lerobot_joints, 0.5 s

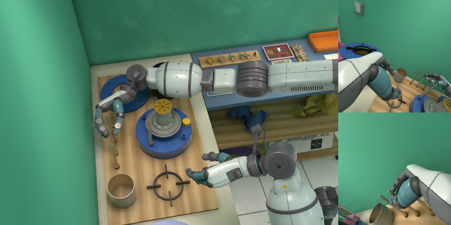R joints 90 18 -14 23 100 -65 -8, 1029 -233 966, -3 97 -25, 100 3 0, 15, tips 21 39 153, 29 73 154, 6 75 154. L joints 67 20 -39 126 7 -95 104, 734 -14 1079, 49 -59 -64, -77 -64 0, 31, tips 21 -23 153, 22 -94 155, 9 -55 93. Torso joints 441. Base. Camera 852 490 2049, -3 -59 -81, -100 7 -1
{"right_j1.pos": 90.0, "right_j2.pos": 18.5, "right_j3.pos": -14.2, "right_j4.pos": 22.9, "right_j5.pos": 100.1, "right_j6.pos": -65.2, "right_j7.pos": -8.1, "right_grip.pos": 12, "right_thumb_x.pos": 21.5, "right_thumb_y.pos": 38.9, "right_thumb_z.pos": 153.2, "right_index_x.pos": 29.4, "right_index_y.pos": 72.6, "right_index_z.pos": 154.3, "right_middle_x.pos": 5.7, "right_middle_y.pos": 75.2, "right_middle_z.pos": 154.5, "left_j1.pos": 67.3, "left_j2.pos": 20.1, "left_j3.pos": -38.7, "left_j4.pos": 125.6, "left_j5.pos": 6.8, "left_j6.pos": -95.3, "left_j7.pos": 103.7, "left_grip.pos": 26, "left_thumb_x.pos": 21.2, "left_thumb_y.pos": -22.6, "left_thumb_z.pos": 153.4, "left_index_x.pos": 21.8, "left_index_y.pos": -93.9, "left_index_z.pos": 155.2, "left_middle_x.pos": 8.7, "left_middle_y.pos": -54.7, "left_middle_z.pos": 92.8, "t1.pos": 441.2, "forward.pos": 0.0, "left.pos": 0.0, "turn_left.pos": 0.0}

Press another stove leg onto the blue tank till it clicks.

{"right_j1.pos": 89.7, "right_j2.pos": 18.5, "right_j3.pos": -14.1, "right_j4.pos": 23.4, "right_j5.pos": 100.0, "right_j6.pos": -65.0, "right_j7.pos": -7.9, "right_grip.pos": 0, "right_thumb_x.pos": 21.7, "right_thumb_y.pos": 44.4, "right_thumb_z.pos": 152.7, "right_index_x.pos": 29.4, "right_index_y.pos": 69.6, "right_index_z.pos": 154.5, "right_middle_x.pos": 5.7, "right_middle_y.pos": 69.8, "right_middle_z.pos": 154.3, "left_j1.pos": 67.3, "left_j2.pos": 20.1, "left_j3.pos": -38.7, "left_j4.pos": 125.7, "left_j5.pos": 6.8, "left_j6.pos": -95.3, "left_j7.pos": 103.8, "left_grip.pos": 26, "left_thumb_x.pos": 21.4, "left_thumb_y.pos": -22.3, "left_thumb_z.pos": 153.4, "left_index_x.pos": 21.8, "left_index_y.pos": -94.1, "left_index_z.pos": 155.2, "left_middle_x.pos": 8.6, "left_middle_y.pos": -54.7, "left_middle_z.pos": 92.9, "t1.pos": 441.1, "forward.pos": -0.1, "left.pos": 0.2, "turn_left.pos": 0.0}
